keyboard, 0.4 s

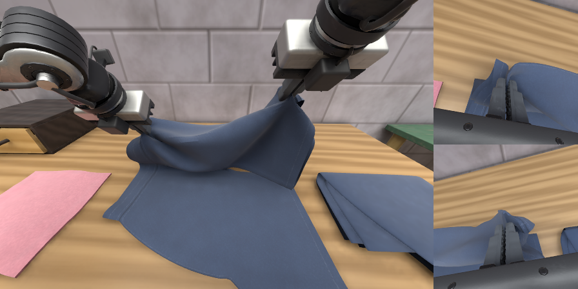R 136 70 288, 1 71 70, 100 0 -2, 3. L -180 163 321, 1 77 64, 100 0 -2, 4. Base. Head 0 33. Camera 1131, 0 54 84, 100 0 0

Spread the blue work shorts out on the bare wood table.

R> w11 x2 L> w11 x4 B -9 0 0.0
